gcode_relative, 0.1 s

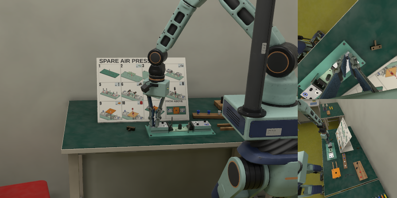R 296 378 56, 0 1 -100, 47 88 1, 8. Base. Camera -1107 630 649, 93 -15 -33, -15 -99 3

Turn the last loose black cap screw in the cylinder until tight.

G91 G1 X0.0 Y0.0 Z0.0 A-0.3 B-0.1 C-12.6 S0.0
